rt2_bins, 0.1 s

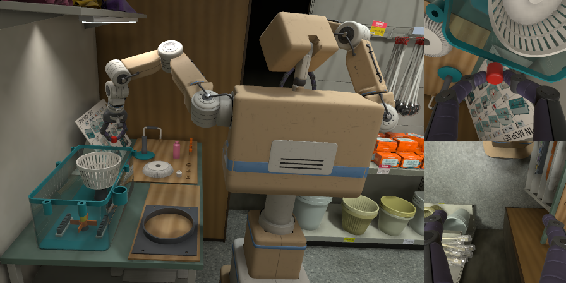R 390 -119 474, 0 0 -100, 0 100 0, 126, tips 0 -74 146, 0 74 147. L 293 648 233, 31 17 -93, -49 87 -1, 17, tips 0 17 146, 0 -17 146. Base. Camera -902 317 711, 93 -6 -37, -4 -100 7

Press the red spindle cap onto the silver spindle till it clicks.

0 128 128 128 128 128 128 0 128 128 128 128 128 128 111 133 123 128 128 137 251 128 128 128 128 128 128 128 128 128
